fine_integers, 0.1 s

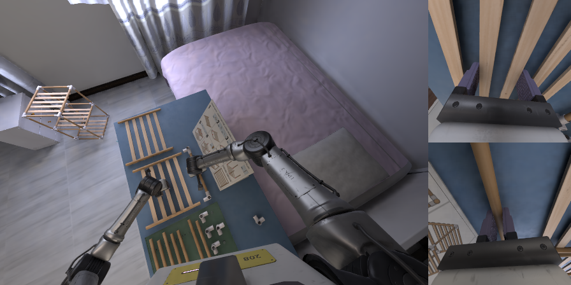R 374 58 26, 0 0 -100, -26 96 0, 14. L 315 276 24, -1 5 -100, 24 -97 -6, 70. Base. Camera 215 -10 874, 36 -6 -93, -17 -98 0
37413,5771,2579,4170,-31106,56,1441,31548,27645,2440,-30646,-3672,100,7034,0,0,0

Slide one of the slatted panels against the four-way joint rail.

37448,5752,2590,4173,-31111,58,0,31822,26797,4993,-29437,-3718,333,6040,-7,8,3
